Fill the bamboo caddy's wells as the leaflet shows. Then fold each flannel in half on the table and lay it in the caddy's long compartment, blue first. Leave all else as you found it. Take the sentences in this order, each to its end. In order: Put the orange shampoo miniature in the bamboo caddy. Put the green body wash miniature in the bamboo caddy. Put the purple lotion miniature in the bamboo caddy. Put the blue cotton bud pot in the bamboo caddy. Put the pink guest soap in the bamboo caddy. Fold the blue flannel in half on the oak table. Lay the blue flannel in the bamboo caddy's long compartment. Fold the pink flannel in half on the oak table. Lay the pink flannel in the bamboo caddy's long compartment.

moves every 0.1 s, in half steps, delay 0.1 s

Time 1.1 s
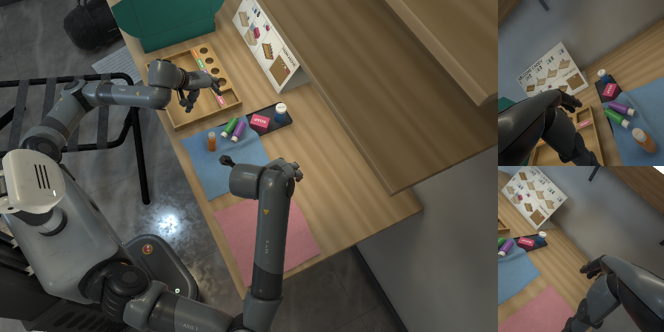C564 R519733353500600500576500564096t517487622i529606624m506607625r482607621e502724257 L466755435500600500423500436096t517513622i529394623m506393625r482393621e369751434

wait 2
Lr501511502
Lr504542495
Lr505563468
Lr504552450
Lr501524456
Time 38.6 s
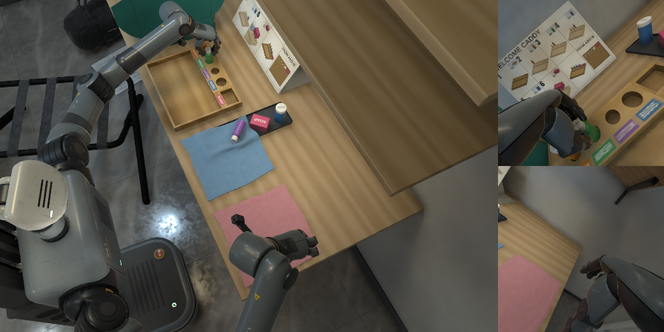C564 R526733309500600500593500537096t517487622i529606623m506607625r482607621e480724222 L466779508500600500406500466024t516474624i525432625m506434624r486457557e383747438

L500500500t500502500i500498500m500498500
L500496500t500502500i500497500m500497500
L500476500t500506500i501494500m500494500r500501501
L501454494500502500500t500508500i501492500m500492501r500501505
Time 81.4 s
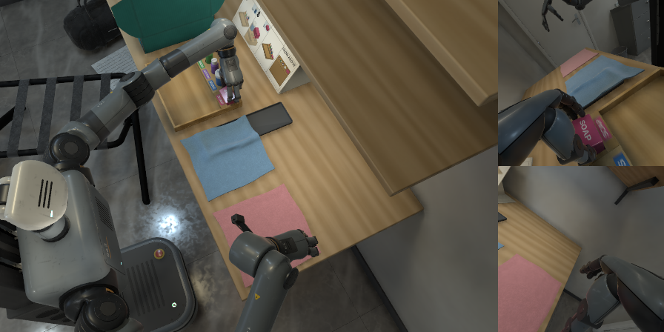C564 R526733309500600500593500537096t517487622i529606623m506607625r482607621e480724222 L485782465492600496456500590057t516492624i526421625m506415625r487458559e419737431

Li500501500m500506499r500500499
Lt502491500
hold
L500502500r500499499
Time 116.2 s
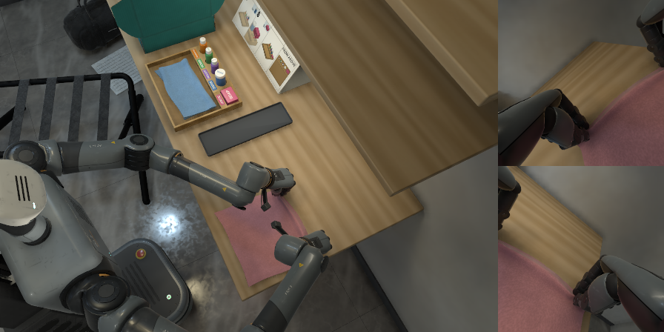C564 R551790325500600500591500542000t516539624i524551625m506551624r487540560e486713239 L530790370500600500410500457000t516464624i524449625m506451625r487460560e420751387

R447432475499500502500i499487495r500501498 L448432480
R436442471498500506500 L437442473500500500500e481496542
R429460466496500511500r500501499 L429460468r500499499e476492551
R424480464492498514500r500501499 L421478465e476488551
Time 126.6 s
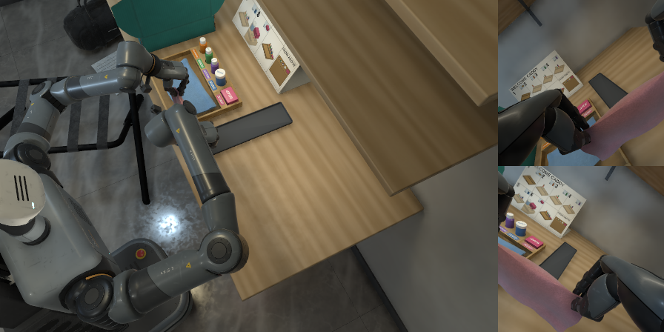C564 R465751401495599509590500543002t517530624i524549624m506548624r486543556e487703306 L443751447500600500410500457000t517469624i524452624m506453624r486458557e344749429

R456498592513500505500 L449500594
R455496594516500504500 L450500596m500508495
R454496591518500503500 L450498594
R454498590522502500500 L450498594
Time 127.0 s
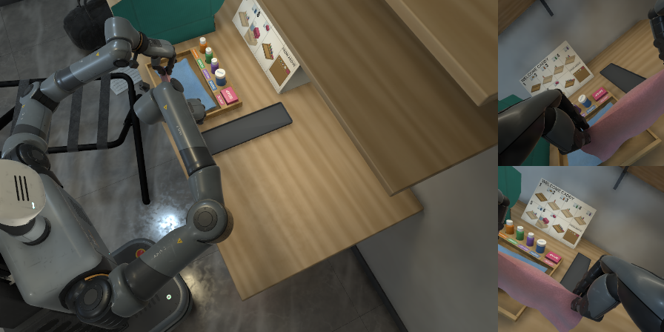C564 R456751419492598517590499543002t517530624i524549624m506548624r486543556e477705322 L434750465500600500410500457000t517469624i524452624m506453624r486458557e339748429

R454498590526504499500 L451498593
R456500590529504498500 L451502593
R466516577527504498500 L461518579
R478536562522502498500 L473536565
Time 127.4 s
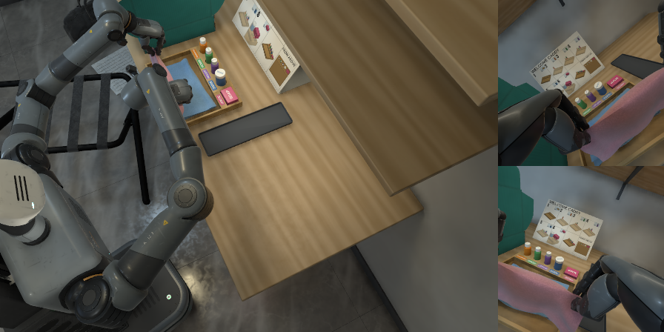C564 R445751439494594535591491540002t517530624i524549624m506548624r486543556e465707334 L423750486500600500410500457000t517469624i524452624m506453624r486458557e339745429

R496552537513500499500 L492554538
R512560518507500498500 L511562517
R528560511 L526562510
R542560514 L535558514
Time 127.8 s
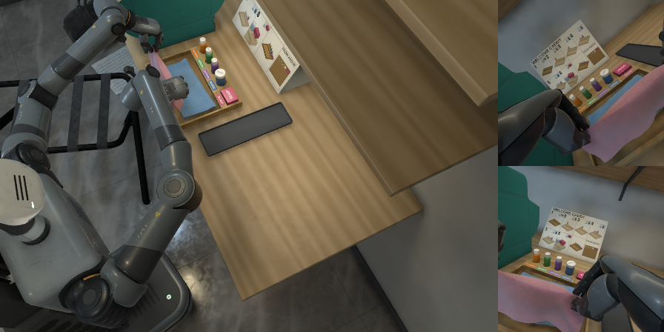C564 R444762447495591542592487538002t517530624i524549624m506548624r486543556e462713337 L422762494500600500410500457000t517469624i524452624m506453624r486458557e341749429

R550554520 L545554517
R554552521 L550550520
R555548519 L548546521
R551546518500500500500 L545544517
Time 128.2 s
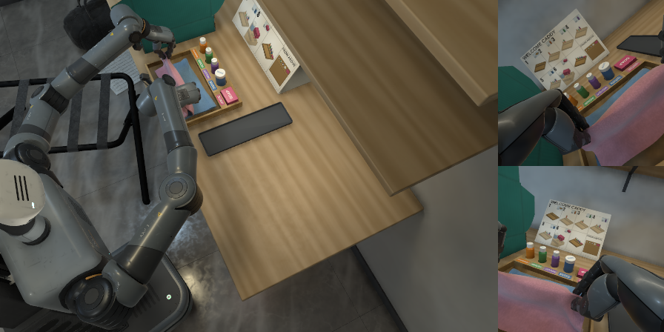C564 R454774452495591542592487538002t517530624i524549624m506548624r486543556e461720338 L432774498500600500410500457000t517469624i524452624m506453624r486458557e351752429

R545542516 L541542516
R541538516 L537540514
R537538514 L534536513
R532532512 L530530512500500500500
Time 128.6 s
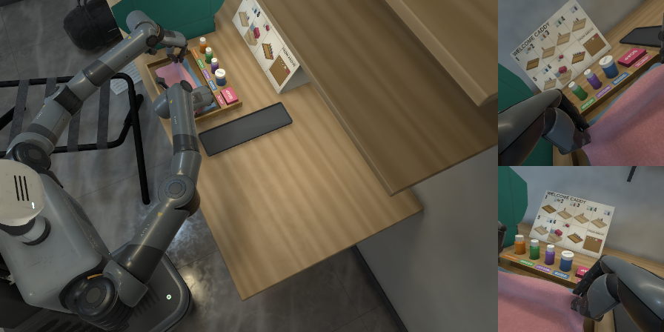C564 R463783456495591542592487538002t517530624i524549624m506548624r486543556e458726340 L441783502500600500410500457000t517469624i524452624m506453624r486458557e361753429

R521518506 L517516507
L504504501502500501500
hold
L498500499
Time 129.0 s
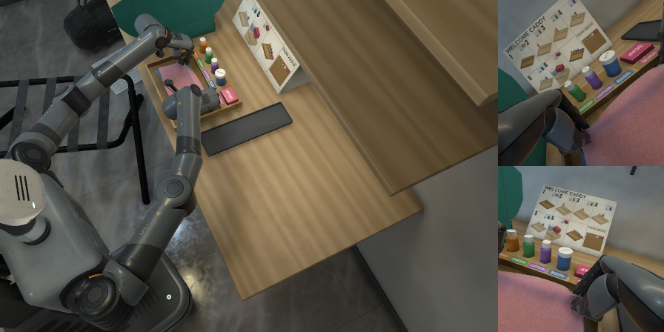C564 R466786457495590542592487538002t517530624i524549624m506548624r486543556e457728340 L444786503500600500410500457000t517469624i524452624m506453624r486458557e363752429

hold
Rt502521493 Li499511496
R501502498t501515495i500496498m500497497r500499502 L500500500t502484495i500503499m500501498r500500502
Rt500505499i501510502m500509500r500499505 Lt501496498i501491500m500489500r500502506
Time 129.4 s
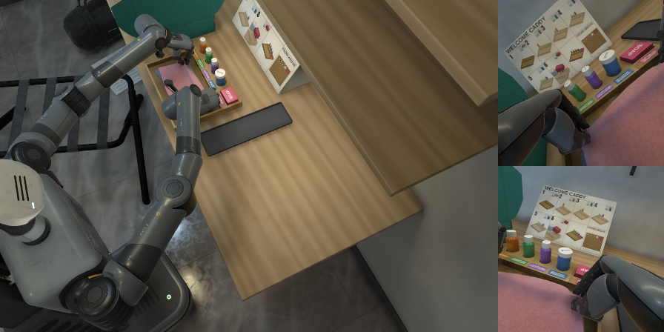C564 R466786457495590542592487538002t517530624i524549624m506548624r486543556e457728340 L444786503500600500410500457000t517469624i524452624m506453624r486458557e363753429

Rt500497500i502516501m500514501r500497508 L500500500t500504500i501484501m500483501r500501506
Rt500495500i501515500m500516500r500499506 Lt500507500i501484500m500484500r500501506
Rt499493500i501514499m500513499r500499505 Lt500508501i501487500m500488501r500501505
R500496500t499494500i501505499m500506499r500500503 L500496500i501494499m500495500
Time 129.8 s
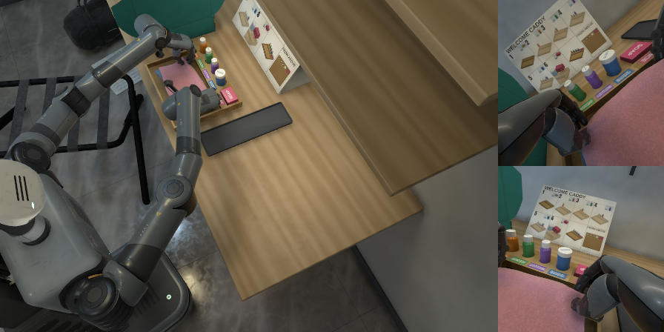C564 R466787457495590542592487538019t517529623i525565625m506564625r487541564e457728340 L444786504500600500410500457020t517472623i525436625m506436624r487459564e363753429

R498480499m500501500 L497480501t500501500i500499499
R497460497i500498500 L496462500i500501500
R492442493501502496500t500500501 L490444498
R484430487503504493500t500502500 L482432495
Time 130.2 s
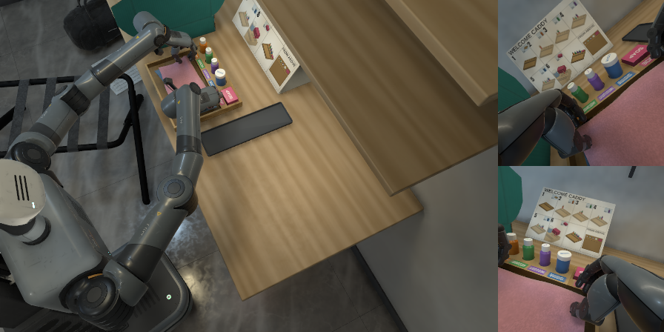C564 R466781457496590542592487538027t517524623i525568625m506567624r487541566e460723339 L443781504500600500410500457025t517474623i525433624m506433624r487460566e363750430

R470424484504504489500 L471424491
R462422481505506487500e507456492 L463422486
R465436484504506489500 L467436485
R474456490505504491500 L476456489
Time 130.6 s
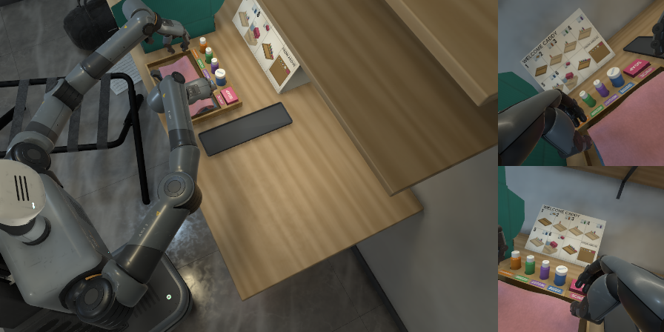C564 R460765453505589546592478533025t517526623i525567625m506567624r487541566e461714338 L436765501500600501410500457024t517474623i525433625m506433624r487460566e356746431

R487478495 L487478495
hold
L502500501
hold
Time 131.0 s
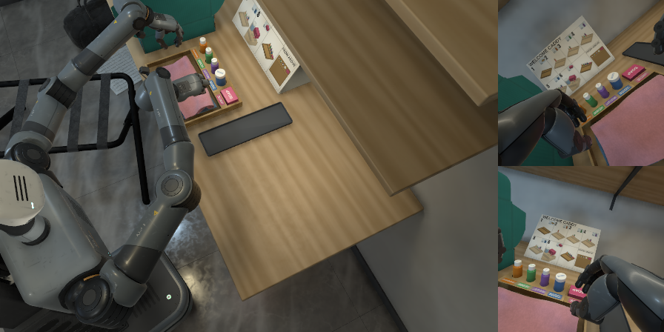C564 R457760452508588548591475532025t517526623i525567625m506567624r487541566e461712338 L434761500500600500410500457024t517474623i525433625m506433624r487460566e355745431

R501504498 L501502498
R506518500 L506518500
R515538506 L515540506
R522562509 L522564509
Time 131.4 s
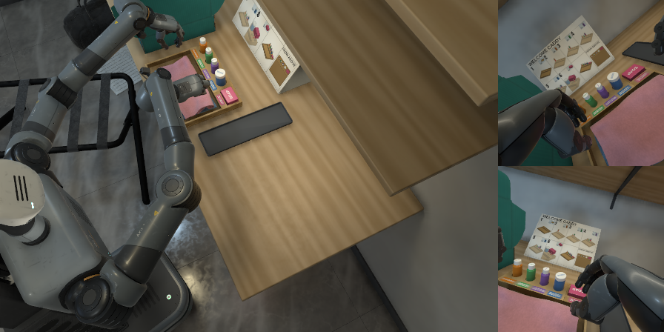C564 R458763452508588548591475532025t517526623i525567625m506567624r487541566e461714338 L435763500500600500410500457024t517474623i525433625m506433624r487460566e356747431

R526574510 L526576510
R521572508 L521576508
R514564503 L511566504
R504552500 L504552501
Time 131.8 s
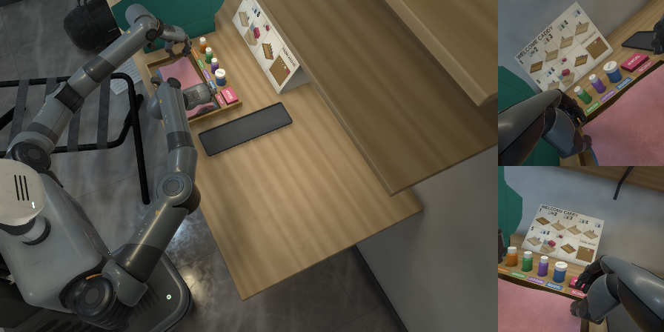C564 R463778454507588547591475532025t517526623i525567625m506567624r487541566e459722339 L440779503500600500410500457024t517474623i525433625m506433624r487460566e360752429

R503544499 L501544498
R500540500 L500538500
R500534500 L500534500
R498520499 L501522498
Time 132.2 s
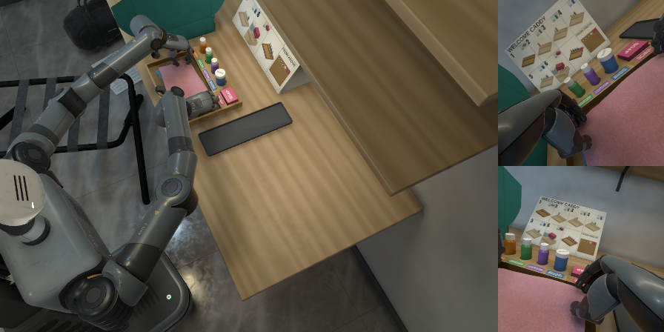C564 R463788454508588548591475532024t517527623i525567625m506567624r487541566e457727340 L440788503500600500410500457024t517474623i525433625m506434624r487460566e360755428

R500504500498502499500 L498510499
R502484501t499498501 L499490502m500498502
R501462503 L499466502m500497502
R498440499t499498501 L498440499
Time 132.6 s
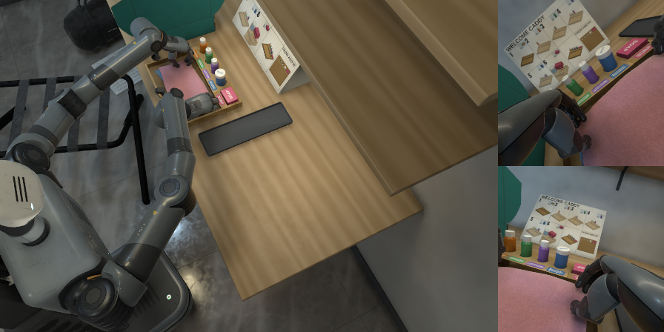C564 R463786454508588547592475531024t517527623i525567625m506567624r487541566e458725340 L440787503500600500410500457024t517473623i525433625m506434624r487460566e360754429

R491424496 L493422495m500499500
R482414491t500501500 L482410491m500501499e482466512
R474414490 L474410490
R475428492e507470492 L476426491
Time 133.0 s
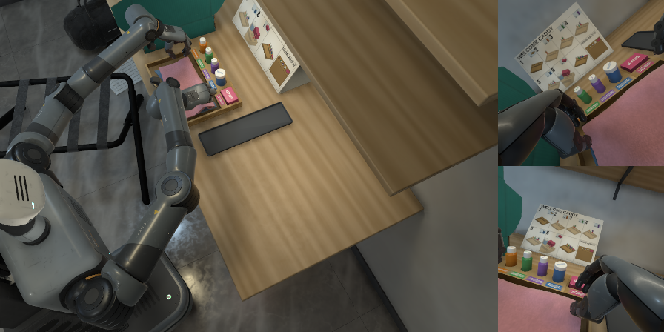C564 R461770453508588547592475531025t517526624i525567625m506567624r487541566e460715339 L438770501500600501410500457024t517474623i525433625m506433625r487460566e356747431

R481448493e505478493 L481448493498500499500
R491474496e501488496 L491472496
R498492499
hold
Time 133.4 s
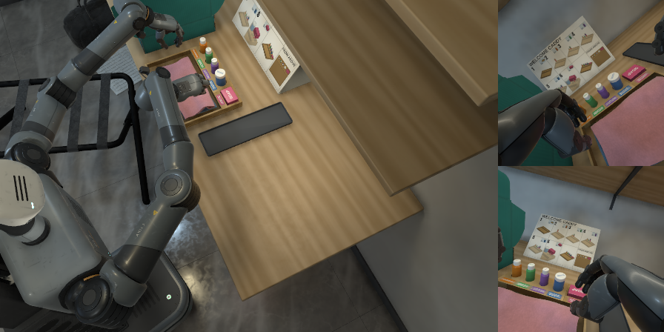C564 R457760452508588547591475531024t517527624i525567625m506567624r487541566e461712338 L434761500500600500410500457024t517474623i525433625m506433624r487460566e354745431

hold
hold
hold
hold
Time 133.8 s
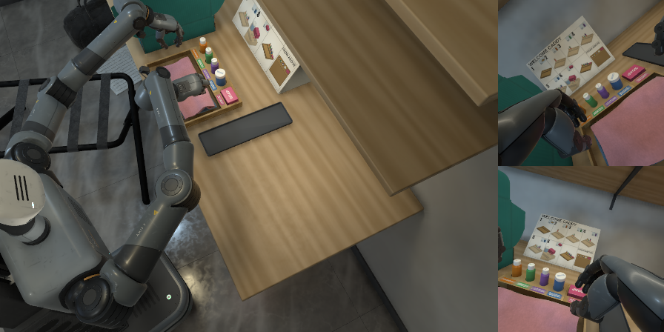C564 R457760452508588547592475531024t517527624i525567625m506567624r487541566e461712338 L434761500500600500410500457024t517474623i525433625m506433624r487460566e355745432

hold
hold
hold
hold
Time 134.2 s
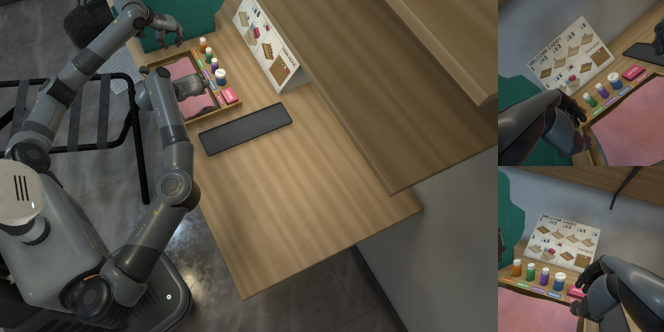C564 R457761452508588547592475531024t517527624i525567625m506567624r487541566e461712338 L434761500500600500410500457024t517474623i525433625m506433624r487460566e355745432

hold
hold
hold
hold
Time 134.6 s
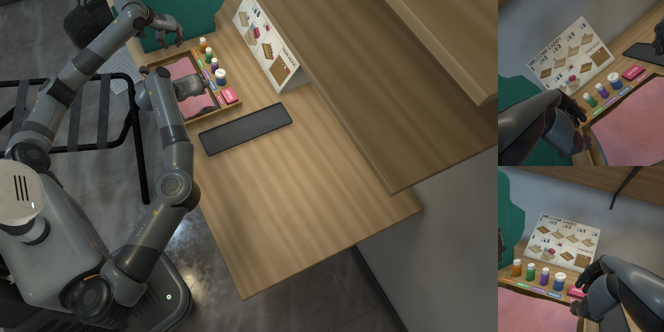C564 R457761452508588547592475531024t517527624i525567625m506567624r487541566e461712338 L434761500500600500410500457024t517474623i525433625m506433624r487460566e355745432

hold
hold
hold
hold
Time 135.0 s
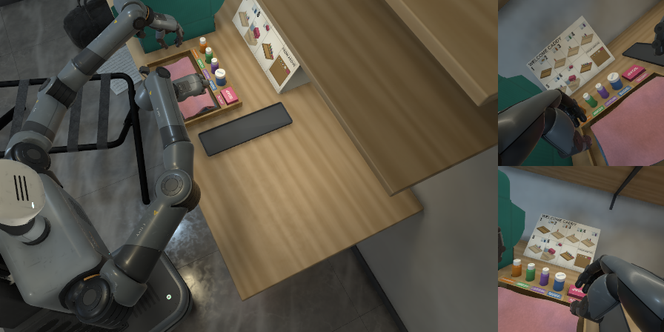C564 R457761452508588547592475531024t517527624i525567625m506567624r487541566e461712338 L434761500500600500410500457024t517474623i525433625m506433624r487460566e355745432

done
